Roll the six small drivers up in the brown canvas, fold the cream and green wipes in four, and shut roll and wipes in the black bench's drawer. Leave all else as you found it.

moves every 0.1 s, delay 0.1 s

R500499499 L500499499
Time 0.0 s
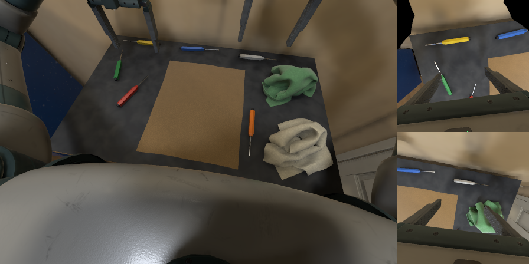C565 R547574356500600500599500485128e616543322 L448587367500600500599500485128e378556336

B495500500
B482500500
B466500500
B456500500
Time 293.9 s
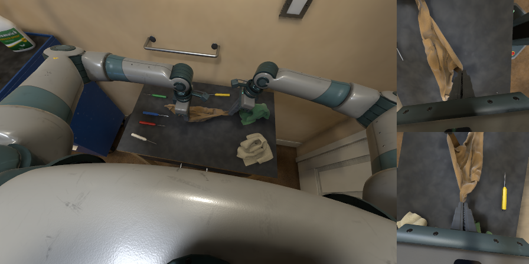C565 R540663350474597503515501599002e629589303 L485662341499600500483500401002e401584343

hold
hold
hold
hold
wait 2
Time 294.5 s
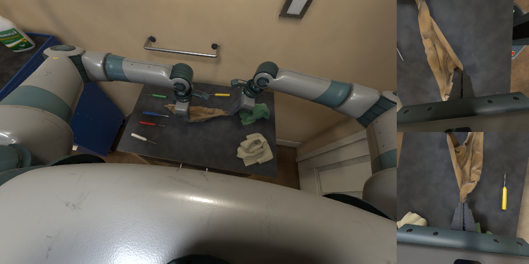C565 R540663350474597503515501599002e629589303 L485662341499600500483500401002e401584343

hold
hold
hold
hold
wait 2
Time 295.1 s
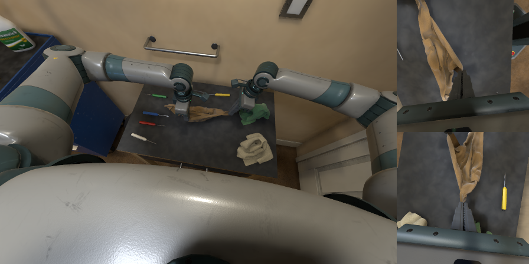C565 R540663350474597503515501599002e629589303 L485662341499600500483500401002e401584343

hold
hold
hold
hold
hold
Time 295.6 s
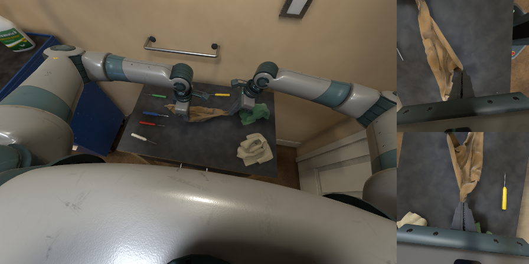C565 R540663350474597503515501599002e629589303 L485662341499600500483500401002e401584343

hold
hold
hold
hold
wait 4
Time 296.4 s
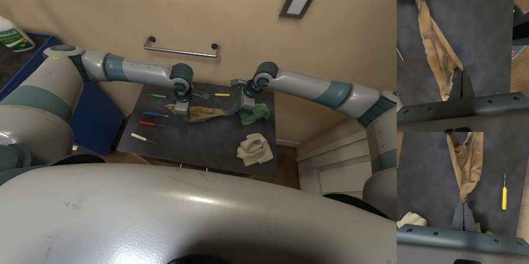C565 R540663350474597503515501599002e629589303 L485662341499600500483500401002e401584343

hold
hold
hold
hold
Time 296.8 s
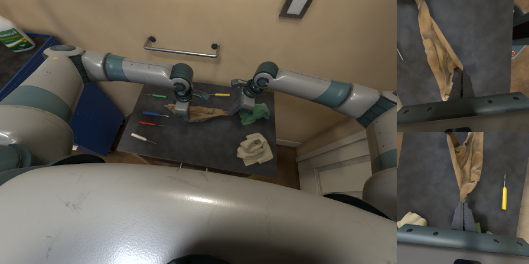C565 R540663350474597503515501599002e629589303 L485662341499600500483500401002e401584343

hold
hold
hold
hold
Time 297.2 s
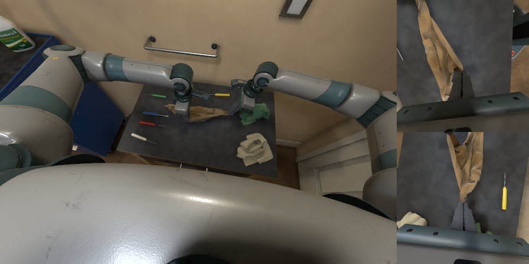C565 R540663350474597503515501599002e629589303 L485662341499600500483500401002e401584343

hold
hold
hold
hold
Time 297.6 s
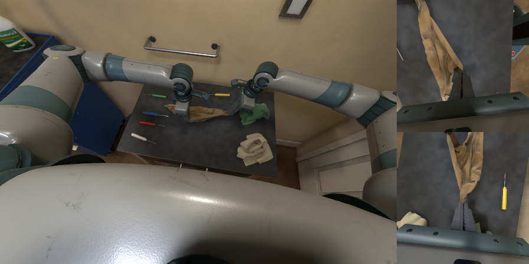C565 R540663350474597503515501599002e629589303 L485662341499600500483500401002e401584343

hold
hold
hold
hold
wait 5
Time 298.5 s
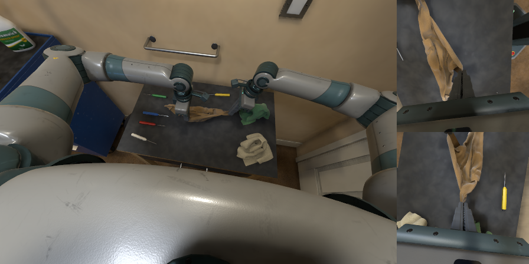C565 R540663350474597503515501599002e629589303 L485662341499600500483500401002e401584343

hold
hold
hold
hold
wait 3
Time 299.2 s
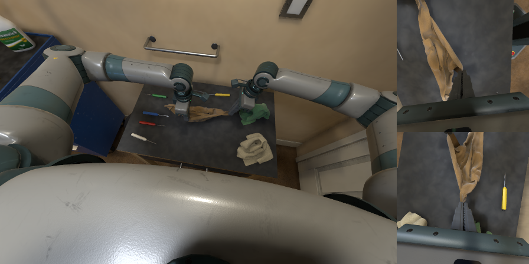C565 R540663350474597503515501599002e629589303 L485662341499600500483500401002e401584343

R500499498 L499498499
R498496495500500499500 L497496498500500499500
R496492490500500497500 L494492496500499498500
R492487484500500496500 L490487493
R489483480500500495500 L487484491500499497500
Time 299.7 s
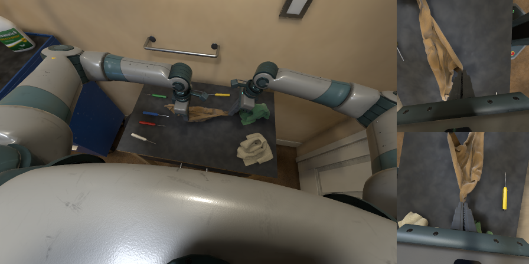C565 R539662348476597503515500599002e628588304 L484660340501600500483500401002e398583342

R488481477499500495500 L485482490499500497500
R488480476499500494500 L485481490499500497500
R488480476499500494500 L484480490499499497500
R488481476499500494500 L484480489499499497500
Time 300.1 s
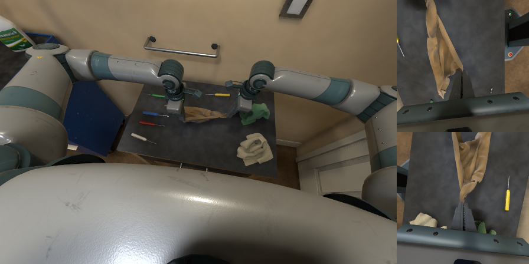C565 R535656341482598503515500599002e626586308 L480654337504600499484500401002e391580339

R488481476499500494500 L485480489500499497500
R488480476499500495500 L487480489
R489478476499500495500 L488479489500500498500
R490477476499500496500e488487514 L490478489499500498500e487484496
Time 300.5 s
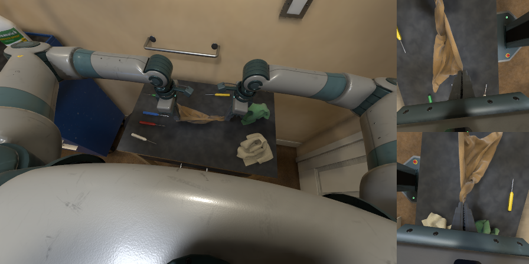C565 R531650333488599502516499599002e621583313 L475648334508600499485501401002e384577336

R493475478 L492476490
R494475479499500498500 L495475490
R496473480 L496475490
R497472480 L497475491
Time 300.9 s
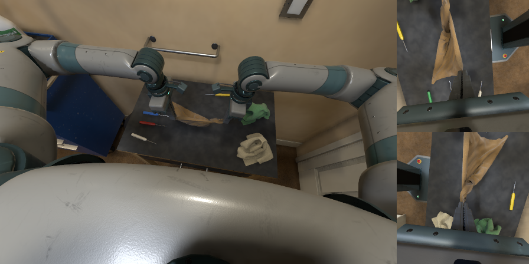C565 R529643327491600502516499599002e619580316 L472641331509600499485500401002e381572335

R497472480 L497475491
R498473482 L497475491
R498477484 L498479491
R499482488 L498484493
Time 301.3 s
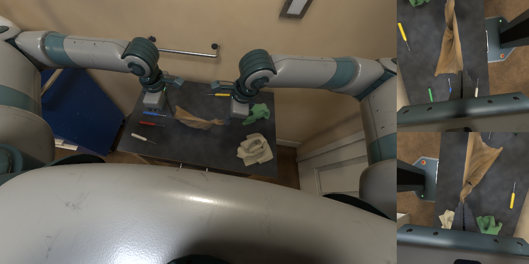C565 R528632320492600502516499599002e617574319 L471632328510600499485500401002e380566336

R499489492 L499490496
hold
hold
hold
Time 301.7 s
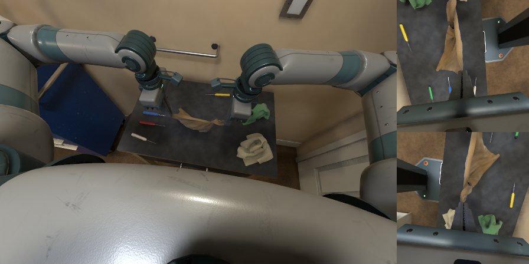C565 R527629318492600501516500599002e617572320 L471629327509600498485500401002e380565336

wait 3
R501499499
hold
hold
R494502502
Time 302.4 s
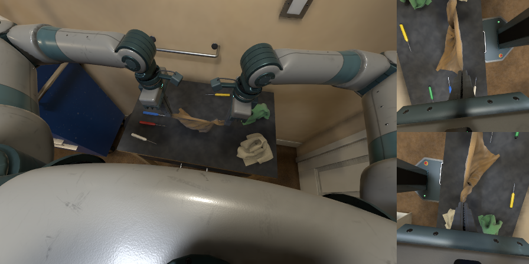C565 R527629318492600501516500599002e617572319 L471629327509600498485500401002e380565336

R487505506
R482506509
R481506509501500500518
R486504506
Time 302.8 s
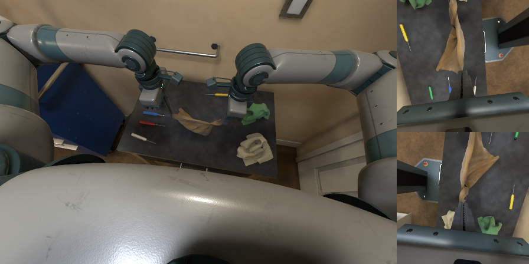C565 R523630320492600501516500599002e612574322 L471629327509600498485500401002e380565336

hold
hold
R500500499500500500520
hold
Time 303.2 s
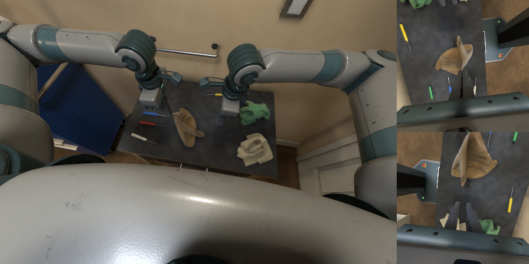C565 R521631322492600502516499599034e610574323 L471629327509600498485500401002e380565336

R502498499
R507494499
R514488499
R523482500 L503497500
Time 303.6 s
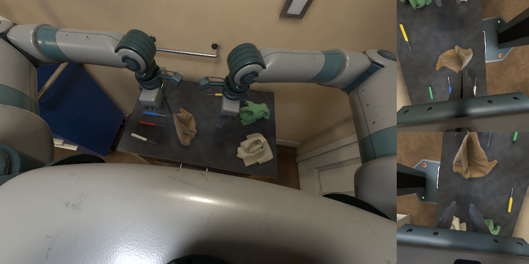C565 R522630322492600502516500599040e612573322 L471629327509600498485500401002e380565336

R531476501500500501500 L506493502
R537474505501500504500 L510489506
R541475509501499509500 L513487508
R543478516502499514500 L515486509
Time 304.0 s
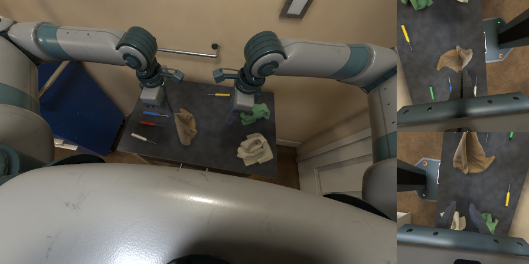C565 R532623323489599502515499599040e625568315 L473626329509600499485500401002e383563338

R542481521503500518500 L515485510
R536485520503500517500 L515484510
R528489516503500513500 L515484510
R516493510502500508500 L514485510
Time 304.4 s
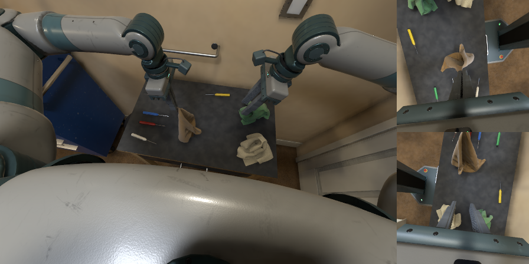C565 R545617330471596504515500599040e643568296 L477622332509600498485500401002e387561342

L513485510
L513484510501500500500
L513483510
L512482509
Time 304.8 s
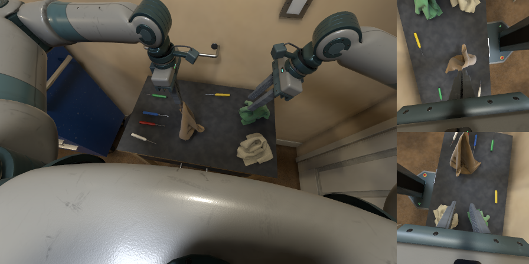C565 R548616332466594505515500599040e646568292 L482617336509600499485500401002e393557345

L512481508
L511481507
L510480507
L509480506
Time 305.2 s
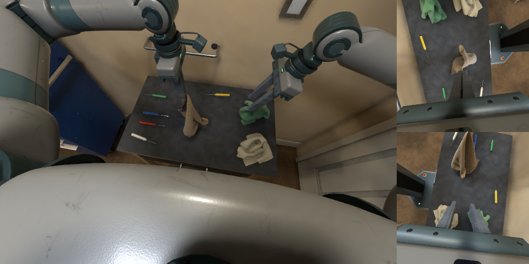C565 R548616332466594505515500599040e646568292 L486611339509600499485500401002e396554346

L509479506
L508478506
L508478505
L508479505
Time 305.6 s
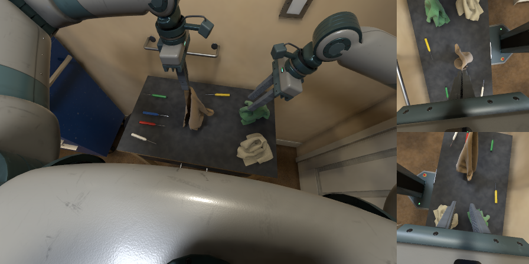C565 R548616332466594505515500599040e646568292 L489604341509600499485500401002e400549348

L508478505
L508478505
L508479504
L506482503
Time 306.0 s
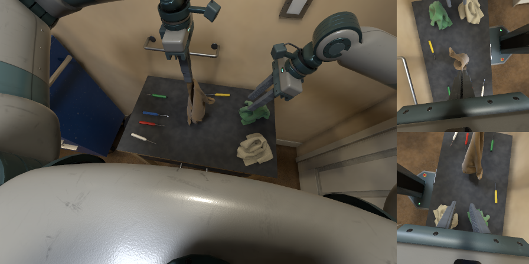C565 R548616332466594505515500599040e646568292 L492597343509600499485500401002e402546349

L505487502
L503492501
hold
hold
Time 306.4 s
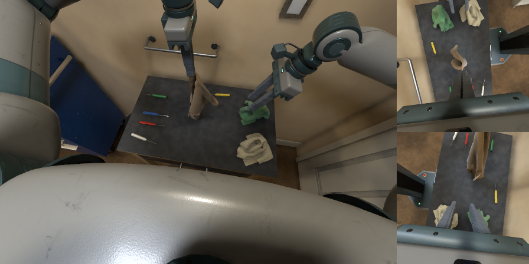C565 R548616332466594505515500599040e646568292 L494593345509600499485500401002e405543350

hold
L499499499
hold
hold
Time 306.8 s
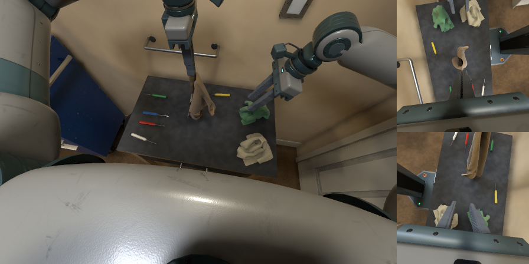C565 R548616332466594505515500599040e646568292 L494592345509600499485500401002e405543350

hold
hold
R498499499
hold
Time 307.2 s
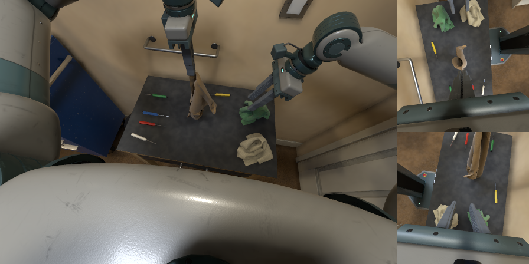C565 R548616332466594505515500599040e646568292 L494592345509600499485500401002e405543350

hold
hold
hold
hold
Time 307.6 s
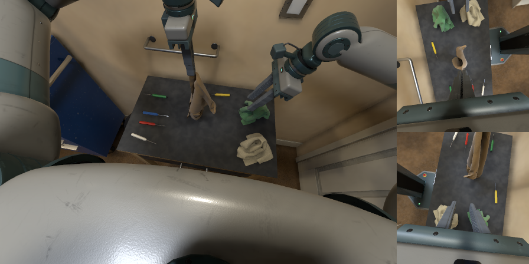C565 R547616332466594505515500599040e646568293 L494593345509600499485500401002e405543350

hold
hold
hold
hold
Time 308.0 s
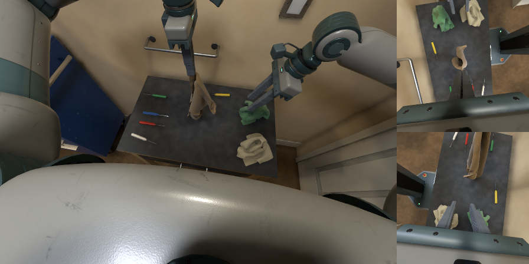C565 R547616332466594505515500599040e646568293 L494593345509600499485500401002e405543350

R500499499
R504500499 L503500498
R509501498 L506502497
R516502498 L511504496500500501500e512498504
R521503497 L515505495e515499505
R523503497 L517506495
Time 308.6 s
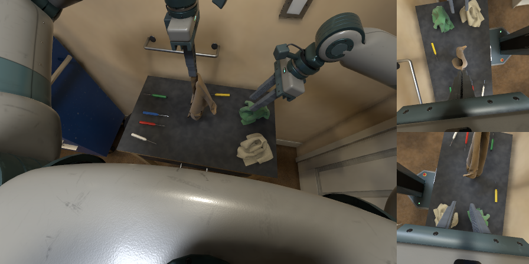C565 R551616331466594506515500599040e649568288 L496593344508600499485500401002e409542351

R524503497 L518506494
R524503498e513495478 L518506494
R524503497 L518505494
R525503497 L518504495
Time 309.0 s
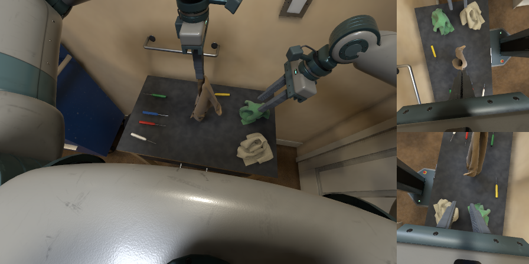C565 R558617331466594505515500599040e652567283 L502595343508600499485500401002e413542352

R524503497 L518503496
R524503497 L518501497500500499500
R524503497 L519500496
R524504497 L519499496
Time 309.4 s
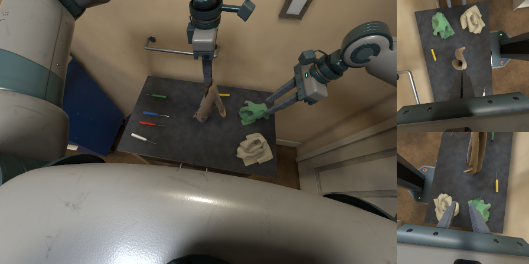C565 R567620330466594505515500599040e657566273 L509597342508600499485500401002e421543354

R523503498 L519498496
R520502498 L519498497
R515501498 L519498497
L518498498
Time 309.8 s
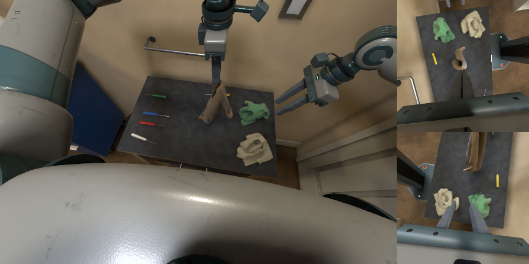C565 R575621330466594506515500599040e659565267 L516597341508600499485500401002e428543356

R503500499 L519498498
L519498497
L518498497
L515498497
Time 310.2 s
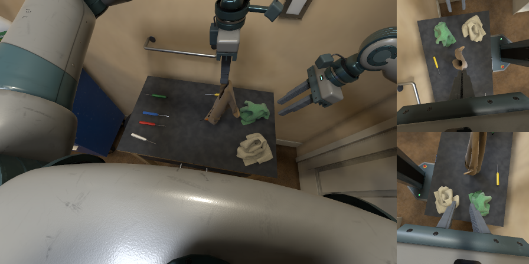C565 R577621330466594505515500599040e660565266 L522597340508600499485500401002e434542356

L511498498
L506498498
hold
hold
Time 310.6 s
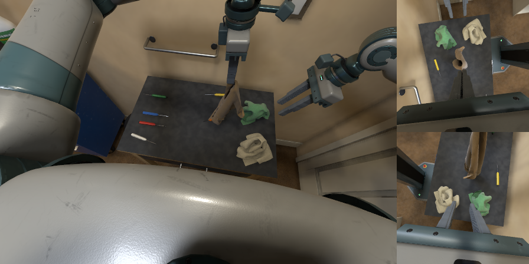C565 R577621330466594505515500599040e659565266 L526596340508600499485500401002e438542356

L499499499
hold
hold
hold
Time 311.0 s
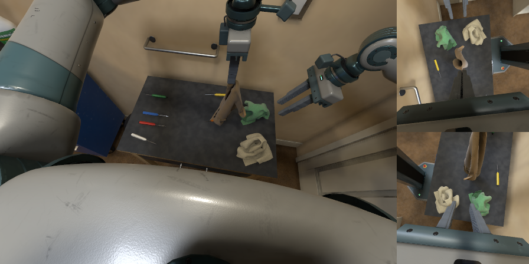C565 R577621330466594505515500599040e659565266 L527596340508600499485500401002e438542356

hold
L497499499
hold
hold
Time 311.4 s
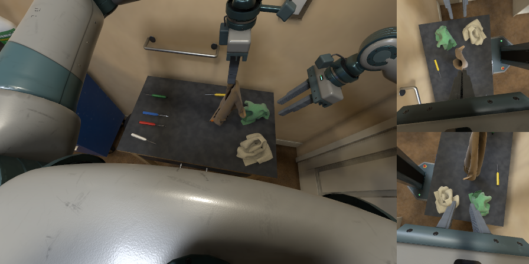C565 R577621330466594505515500599040e659565266 L526596340508600499485500401002e438542356

hold
hold
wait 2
L496497500
L494495501
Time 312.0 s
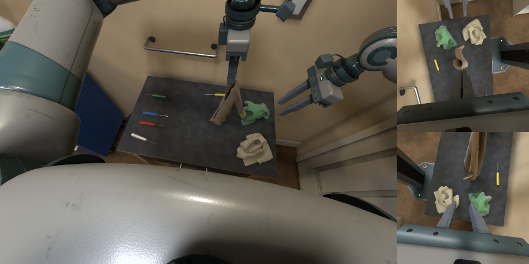C565 R577621330466594505515500599040e659565266 L526596340508600499485500401002e438542356

L490491503
L487489504
L485488504
L484488504
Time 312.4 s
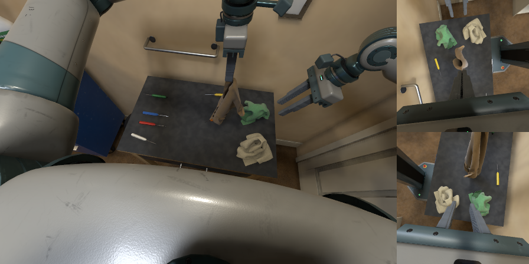C565 R577621330466594505515500599040e659565266 L523594341509600499485500401002e434541356

L485488505499500501500
L485487505
L486487505
L487487503
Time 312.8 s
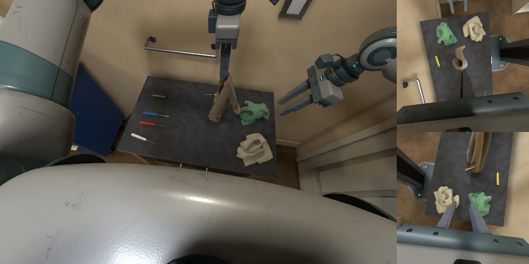C565 R577621330466594505515500599040e660565266 L519590343508600498485499401002e431539355

L489487502
L491487501
L493487500
L494487500
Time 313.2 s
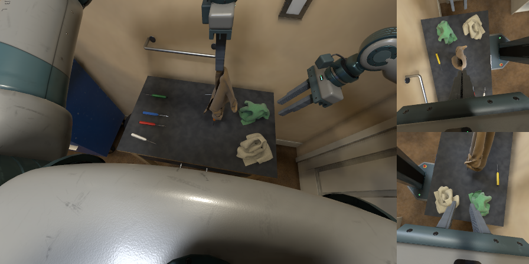C565 R577621330466594505515500599040e660565266 L515586344508600498485499401002e427536355

L495486500
L495487500
L496489499
L496492499
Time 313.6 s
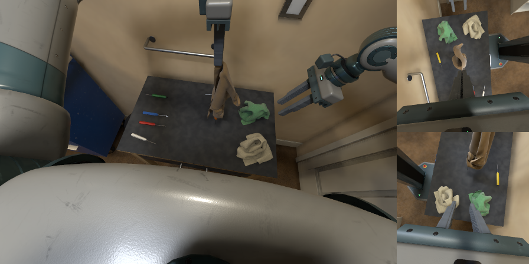C565 R577621330466594505515500599040e660565266 L514582344508600498485499401002e426534354

hold
hold
hold
hold
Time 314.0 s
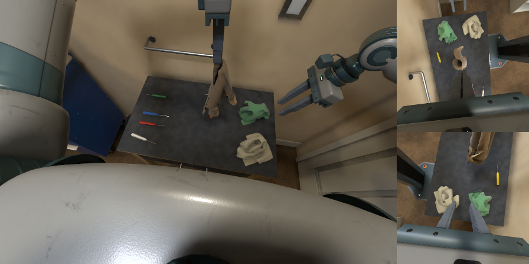C565 R577621330466594505515500599040e660565266 L513580344508600498485499401002e426533354

hold
hold
hold
hold
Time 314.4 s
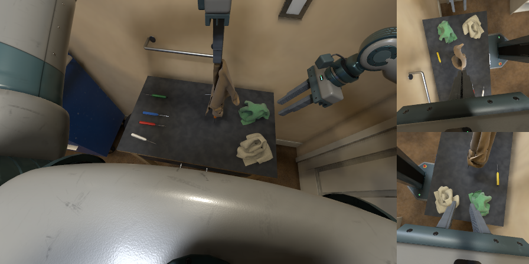C565 R577621330466594505515500599040e660565266 L513580344508600498485499401002e426533354

hold
hold
hold
hold
